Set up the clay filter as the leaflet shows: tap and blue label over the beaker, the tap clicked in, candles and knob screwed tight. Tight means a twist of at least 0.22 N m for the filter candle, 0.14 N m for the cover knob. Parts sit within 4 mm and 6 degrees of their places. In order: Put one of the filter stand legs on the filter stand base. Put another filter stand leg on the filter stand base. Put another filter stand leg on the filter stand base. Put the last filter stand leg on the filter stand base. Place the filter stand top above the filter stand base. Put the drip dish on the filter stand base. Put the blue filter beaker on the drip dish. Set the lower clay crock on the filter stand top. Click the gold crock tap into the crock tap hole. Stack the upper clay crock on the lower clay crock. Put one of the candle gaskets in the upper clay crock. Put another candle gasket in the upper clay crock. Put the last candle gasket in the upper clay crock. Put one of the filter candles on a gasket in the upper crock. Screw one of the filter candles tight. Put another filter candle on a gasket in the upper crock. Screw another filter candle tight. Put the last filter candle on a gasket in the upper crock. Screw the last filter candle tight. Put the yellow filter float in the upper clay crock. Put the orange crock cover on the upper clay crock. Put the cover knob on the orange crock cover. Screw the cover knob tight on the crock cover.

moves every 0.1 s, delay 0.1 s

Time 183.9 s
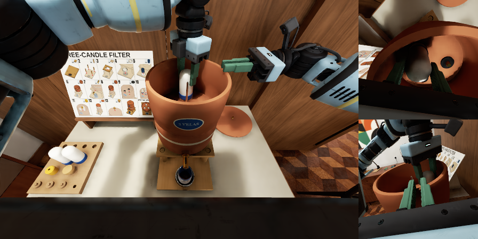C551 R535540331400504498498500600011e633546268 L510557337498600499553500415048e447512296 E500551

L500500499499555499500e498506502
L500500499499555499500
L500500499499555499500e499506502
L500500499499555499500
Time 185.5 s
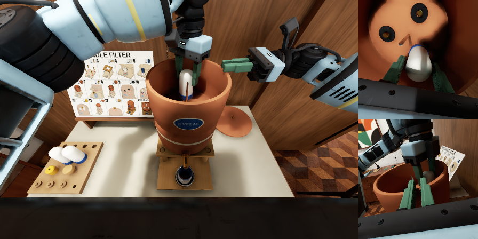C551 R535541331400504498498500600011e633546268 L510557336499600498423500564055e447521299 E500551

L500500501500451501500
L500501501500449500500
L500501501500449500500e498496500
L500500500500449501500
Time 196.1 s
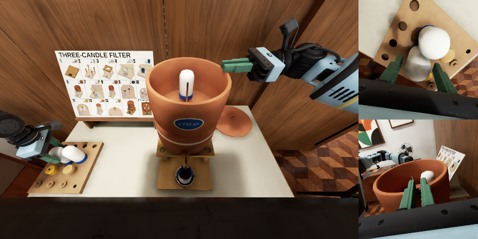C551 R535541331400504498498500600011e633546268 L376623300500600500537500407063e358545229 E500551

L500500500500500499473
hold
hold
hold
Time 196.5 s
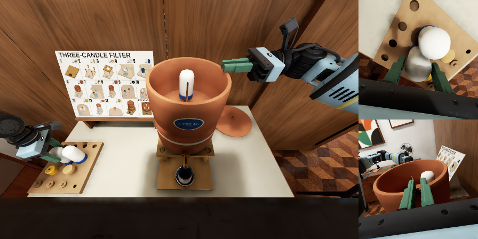C551 R535541331400504498498500600011e633546268 L376623300500600500537500407048e358545229 E500551

L499499500
L497495500
L494490500
L492481500
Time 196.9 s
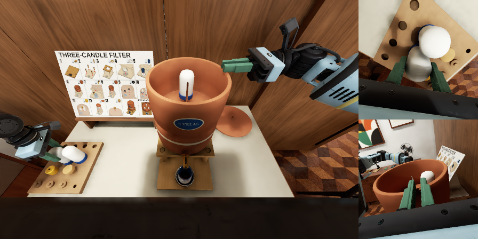C551 R535541331400504498498500600011e633546268 L375623300500600500537500407047e358545229 E500551

L491472500
L493463500500499501500
L499457500500498501500
L507455501500496500500
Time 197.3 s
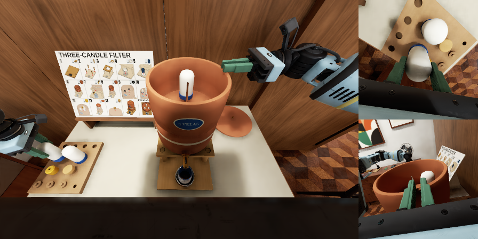C551 R535541331400504498498500600011e633546268 L371611300500600500538500407047e358544225 E500551

L515456503500493500500
L525461505500488500500
L533467506499485500500
L537470506499484499500
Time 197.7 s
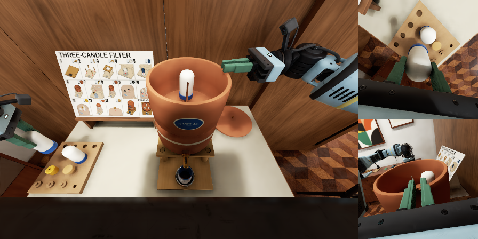C551 R535541331400504498498500600011e633546268 L380590301500600501551501414047e358541229 E500551

Re500500501 L538472506500482499500e504489521
L539473506500481500500
L541470507500481500500
L540472506499482500500
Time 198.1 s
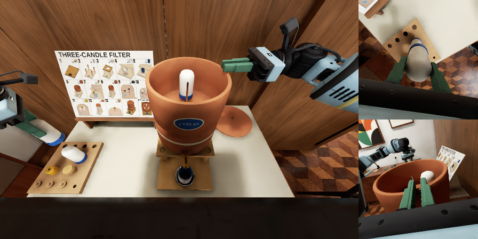C551 R535541331400504498498500600011e633546268 L397577304499600501572501431047e360536239 E500551

L539473506500482499500
L539472507500481499500
L539472506500481500500
L539473507500482500500e516478527
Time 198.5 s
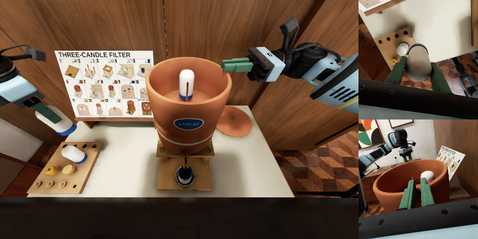C551 R535541331400504498498500600011e633546268 L412566306500600500587500451047e364530249 E500551

L539473507500482499500
L539472506500482499500
L539473506500482500500
L539473506499482500500
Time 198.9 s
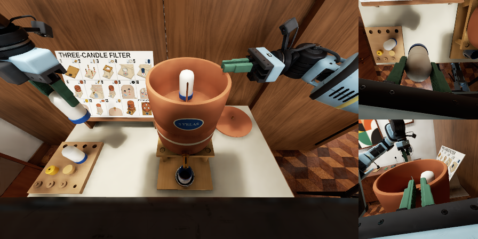C551 R535541331400504498498500600011e633546268 L432553309500600501598501480047e375518264 E500551

L539472507500482500500e527475521
L539472507500481500500e530472518
L539473506500481500500e532474517
L539473506500482500500e533476515
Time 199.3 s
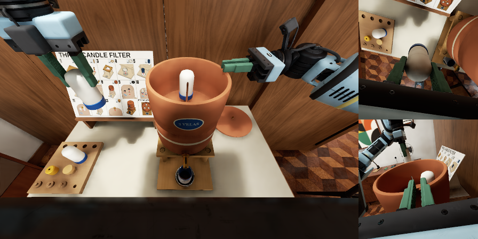C551 R535541331400504498498500600011e633546268 L447542311499600500600501505047e385510271 E500551

L539472507500482499500e535476513
L539473507500482499500e536477511
L539475506500482500500e537478509
L539481506500482500500e538481508
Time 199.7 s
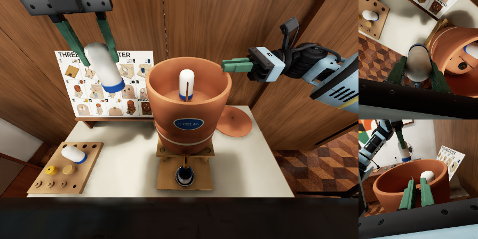C551 R535541331400504498498500600011e633546268 L464529314500600500594501533047e401499277 E500551

L539487507500482500500e536485506
L538493507500482500500e536488506
L538498506501483500500
L535507506500484500500
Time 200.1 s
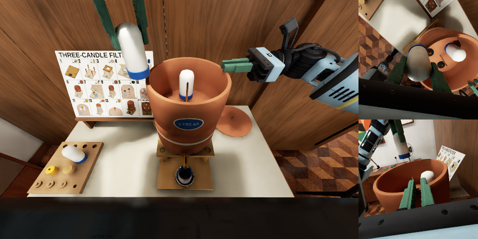C551 R535541331400504498498500600011e633546268 L481523317499600499582501558047e418492281 E500551

L530514505500486500500
L521519504500490500500
L512519502500494499500
L505512501
